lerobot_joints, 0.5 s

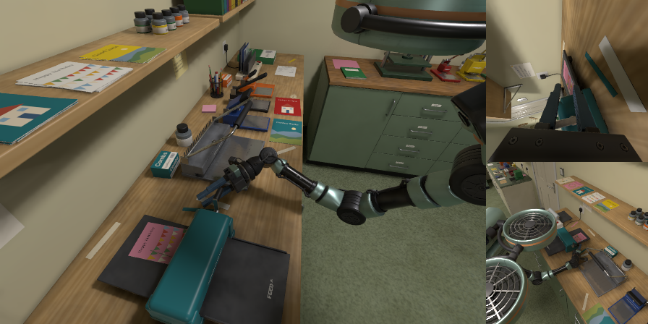R joints 74 29 -12 82 -111 69 43, 483 -426 74, 96 -3 -27, -26 24 -94, 24. Torso joints 555. Camera 631 2 616, -42 -62 -66, -84 55 2
{"j1.pos": 74.2, "j2.pos": 28.6, "j3.pos": -12.2, "j4.pos": 82.2, "j5.pos": -110.9, "j6.pos": 68.8, "j7.pos": 43.1, "grip.pos": 30, "t1.pos": 555.3}

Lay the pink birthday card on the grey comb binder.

{"j1.pos": 66.3, "j2.pos": 36.4, "j3.pos": -11.9, "j4.pos": 57.3, "j5.pos": -97.2, "j6.pos": 61.6, "j7.pos": 10.5, "grip.pos": 30, "t1.pos": 555.3}
